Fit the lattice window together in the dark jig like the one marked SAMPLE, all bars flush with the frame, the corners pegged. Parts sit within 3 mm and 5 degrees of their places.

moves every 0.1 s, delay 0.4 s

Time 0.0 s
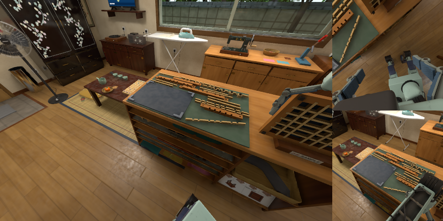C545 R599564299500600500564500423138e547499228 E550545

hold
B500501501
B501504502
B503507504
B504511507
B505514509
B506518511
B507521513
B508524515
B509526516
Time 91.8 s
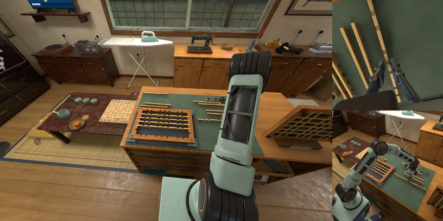C548 R610663378500600500494500400020e560539328 E505548

hold
R500500500500500499480
hold
hold
R500500500
hold
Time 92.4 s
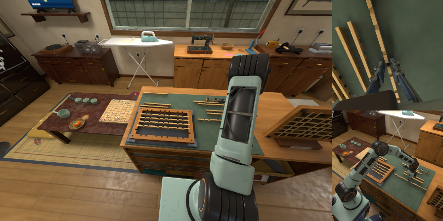C548 R610664378500600500494500400020e561540329 E505548

hold
R500498500
R500489500
R500479500
R500475500
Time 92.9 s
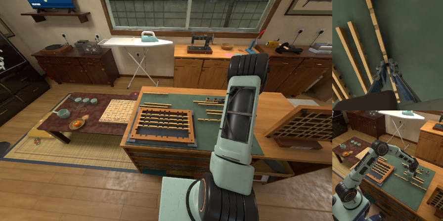C548 R610664378501600500494500400009e560540329 E505548

R498476499
R485479497
R470482493
R457489490
R450496489
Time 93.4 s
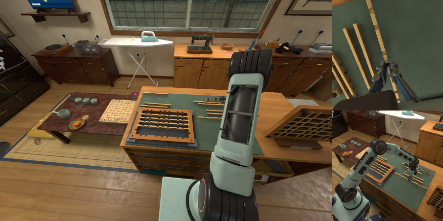C548 R610655378501600500494500400009e558534326 E505548

R447500488
R446500488500500501500
R448500488
R447500488
R447500488499501501500
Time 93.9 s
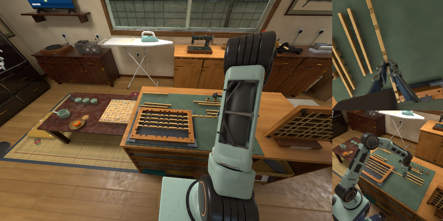C548 R586649373501600501494501400009e544523319 E505548

R448500488
R448500488
R446500488
R446500487
R446500487
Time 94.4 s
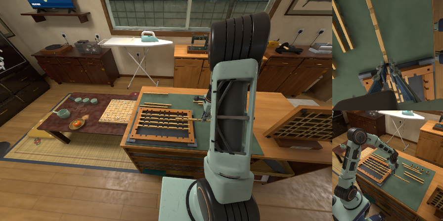C548 R560649367501600501493501400009e531516311 E505548

R448500488
R447499488
R447499488
R447500488500501501500
R449503488
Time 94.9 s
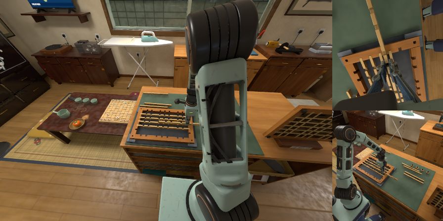C548 R531649361501600501493501400009e518513303 E505548

R454506489
R470511494
R484514497
R495510499
hold
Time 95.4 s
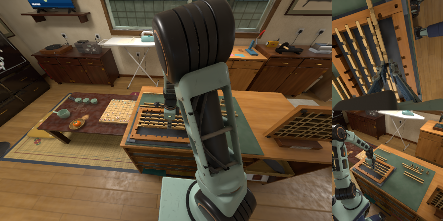C547 R503650354500600501492501400009e506514297 E505548

hold
hold
hold
R500501500
R500503500
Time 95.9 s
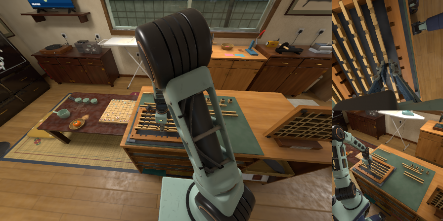C547 R496654353500600501492501400009e503516298 E505548

R500504500
R501505500
R501506500
R500506500
R500505500
R500505500
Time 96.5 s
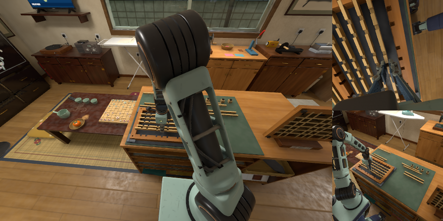C548 R496656353500600501492501400009e503516299 E505548

R500506500
R500506500
R500505500
R500505500
R500503500500500500500
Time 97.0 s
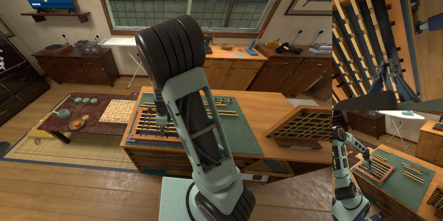C548 R496659353500600501492501400009e502518301 E505548

R500502500
hold
hold
R500500500500500500500
hold
hold
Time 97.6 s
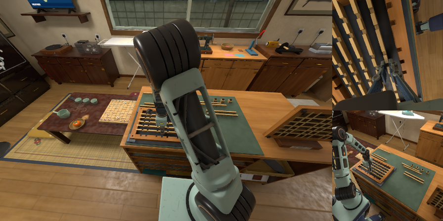C548 R496661353501600501492501400009e501519302 E505548

hold
R500500500500500500510
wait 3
R500498500
R500492500
R500486500
R500484500
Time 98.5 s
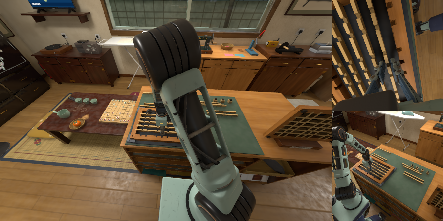C548 R496661353501600501492501400019e501519302 E505548

R507486502
R522490508
R538495514
R547499518
R550500519
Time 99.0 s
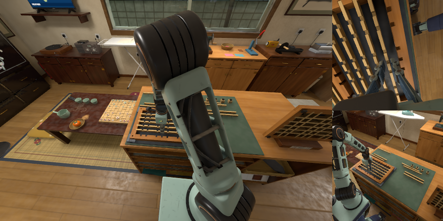C547 R497654353501600501492501400019e504515298 E505548

R551500519
R552500520
R552501519500501500500
R552501519
R551501519
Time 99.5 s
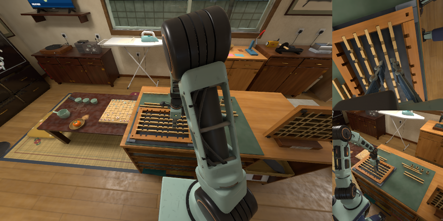C548 R522653362500600500492501400019e515516305 E505548

R552501519
R550500519
R551500519
R550501519
R552501519
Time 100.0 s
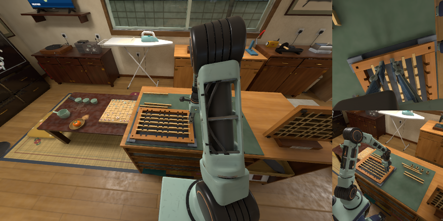C548 R553653374500600500491500400019e528520315 E505548

R550500518
R552500519
R551501519
R550501519
R548500518
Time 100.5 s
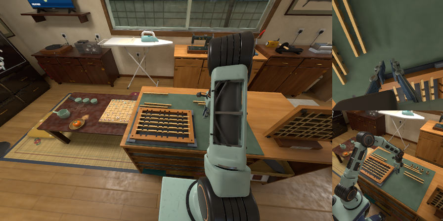C548 R579653383500600500491500400019e542529324 E505548

R542500515
R530500511
R519500507
R508500504
R502500501
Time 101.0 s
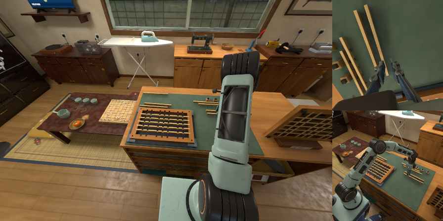C548 R607654393500600500491500400019e558542331 E505548

hold
hold
R500505500
R500510500
R500515500
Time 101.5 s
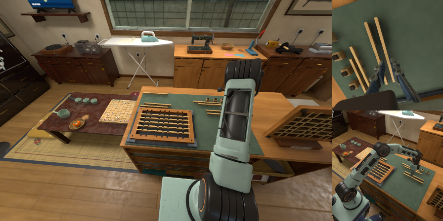C548 R610654394500600500491500400019e561545332 E505548

R500518500
R500516500
R501511501
R500507500
R500504500
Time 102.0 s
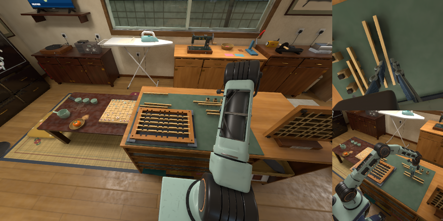C548 R610660394500600500491500400019e562548333 E505548

hold
hold
hold
R500500500500501500481
hold
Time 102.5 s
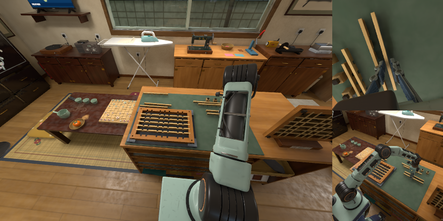C548 R610663394500600500491500400019e562550334 E505548

hold
hold
hold
hold
R500494500
R500483500
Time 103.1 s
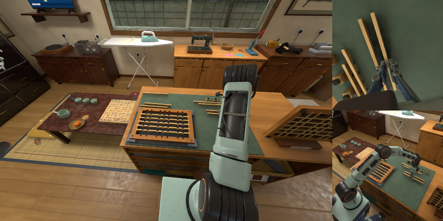C548 R610663394500600500490500400009e562550334 E505548

R500476500
R500475499
R493477499500497500500
R479480496500493500500
R463486494500489500500
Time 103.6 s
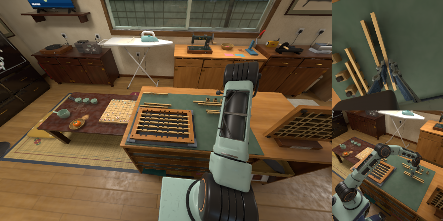C547 R610656394500600501490501400008e562546333 E505548

R450493492499485500500
R444499490499483500500
R441500490499482500500
R442500490500482500500
R441500490500482500500
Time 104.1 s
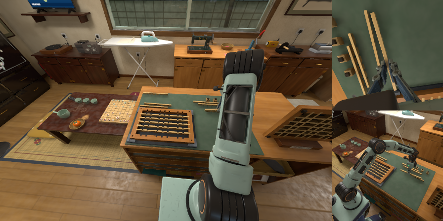C547 R596648392500600501506501400008e553535328 E505548

R441500490499482500500
R441500490499482501500
R440500490499482501500
R441500490500482501500
R442500490500482500500
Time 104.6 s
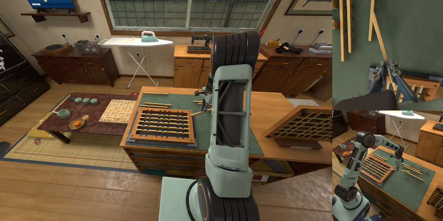C547 R563648387501600501540500408008e538525321 E505548

R441500490499482500500
R440500490499482501500
R441500490500482501500
R442500490500482500500
R442500490500482500500
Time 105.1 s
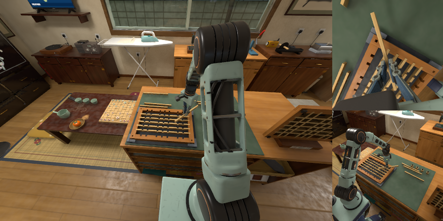C547 R530648381501600500569500428008e526520315 E505548

R441500490500482501500
R442500490500482501500
R441500490499482501500
R440500490500482500500
R446502490500483500500
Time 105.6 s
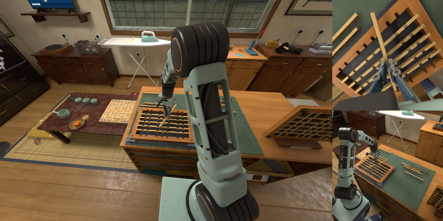C548 R498648376500600501590500455008e514520312 E505548

R452504492500483501500
R465509494500488501500
R481513497500495501500
R491512498
R498506500
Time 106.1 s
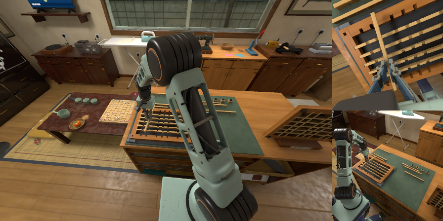C548 R466650371500600500599500490008e503525311 E505548

hold
hold
hold
R500501500
R500502500
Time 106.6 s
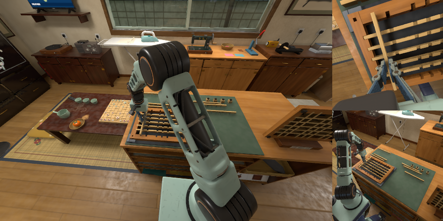C548 R462654370499600500600501492008e500528313 E505548

R500504500
R500505500
R500505500
R500505500
R500506500
R500506500
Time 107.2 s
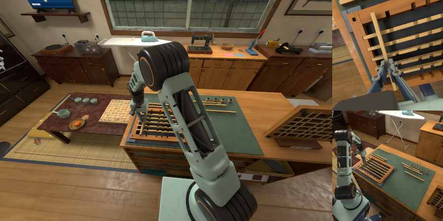C548 R462655370499600500600501492008e499529314 E505548

R500506500
R500505500
R500507500
R500509500501500499500
R500510500
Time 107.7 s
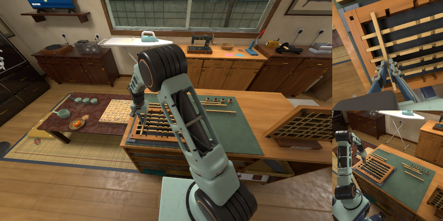C547 R462658370499600499600501492008e499531315 E505548

hold
hold
R500500500500500500500
hold
hold
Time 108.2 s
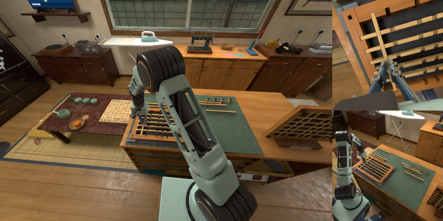C547 R462660370500600501600500492008e498531315 E505548

hold
R500500500500500500511
hold
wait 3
R500495500499500500500
R500490500
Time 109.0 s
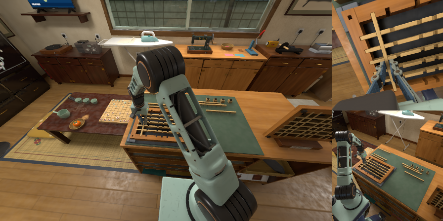C548 R462660370500600501600500492019e498531315 E505548

R500486500
R501485500
R513489503500496500500
R530494506500491500500
R546497510500487500500
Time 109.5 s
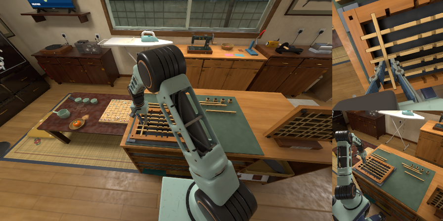C548 R462657370500600500600500492019e499530314 E505548

R554499511500485500500
R559500513500483500500
R559500513499483500500
R559501513499483500500
R560501512500483500500
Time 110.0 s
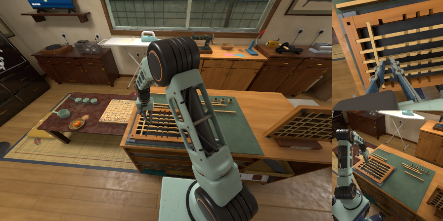C547 R477653373500600501600500507019e510525315 E505548

R560500513500483500500
R559500512500483500500
R561501513500482499500
R560501513500482499500
R560500513500483500500
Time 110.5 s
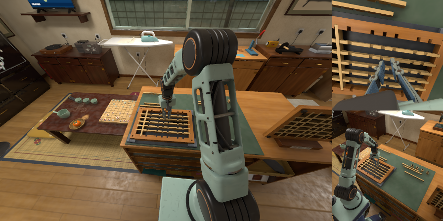C548 R510653380499600500592501539019e530523318 E505548

R560500512500483500500
R559500512501483500500
R560501512501483499500
R561501513500483499500
R560501513500482500500
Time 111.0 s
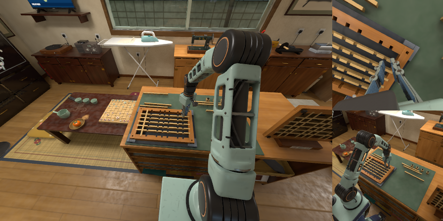C548 R546653387499600499572501569019e549526321 E505548

R558500513500483500500
R560500512501483499500
R559501513501482500500
R559501512501483500500
R557500512501484499500
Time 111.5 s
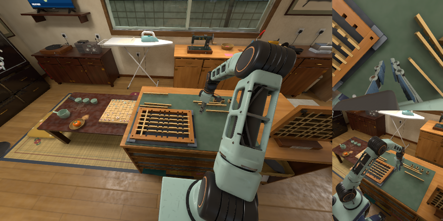C548 R576653393499600499549501587019e568534322 E505548

R551500511500485499500
R540500509500488499500
R529501506501492500500
R515500503501496499500
R505500501
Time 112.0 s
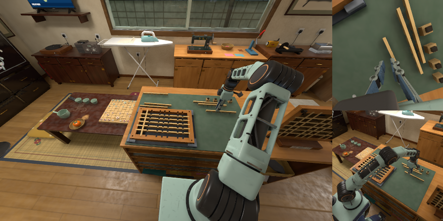C547 R610653400500600499516501599019e583550324 E505548

hold
R499500500500500500500
R500500500
hold
hold
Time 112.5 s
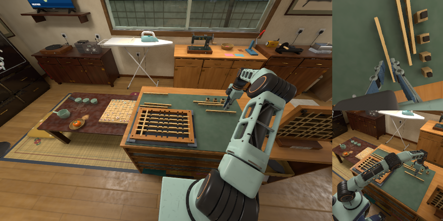C548 R618654401500600500509500600019e586555325 E505548

R500504501
R500509501
R500514501
R500517500
R500516500
R500513500
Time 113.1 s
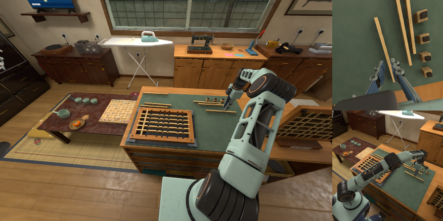C547 R618655402500600500509500600019e586557325 E505548

R500508500
R500504500
R500502500
hold
hold
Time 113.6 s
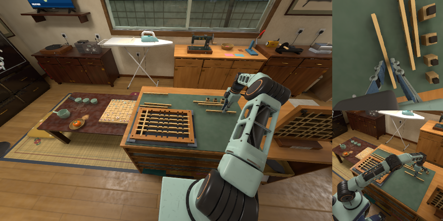C548 R618663402500600500508500600019e587561327 E505548

hold
R500500500500500500480
hold
hold
hold
hold
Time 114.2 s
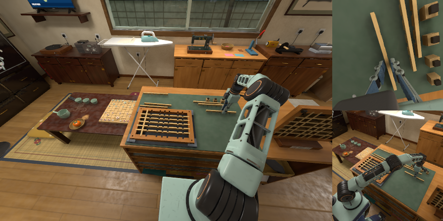C548 R618663402500600500509500600019e587561327 E505548

hold
R500495500
R500485500
R500477500
R500475500
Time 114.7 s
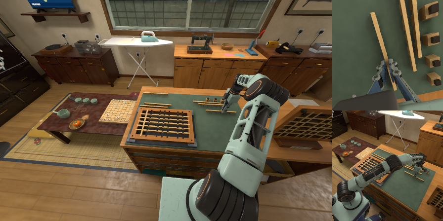C548 R618663402500600500509500600008e587561327 E505548

R495477499500501500500
R482479496500505500500
R467484493499510500500
R453491490499514500500
R445498487500516501500
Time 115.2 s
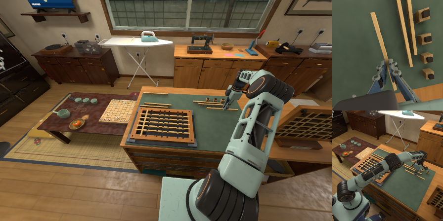C548 R618653402500600500509500600008e585554325 E505548

R442500486500518501500
R442500487499518500500
R441500487499518500500
R442500487499518501500
R442500486500518501500
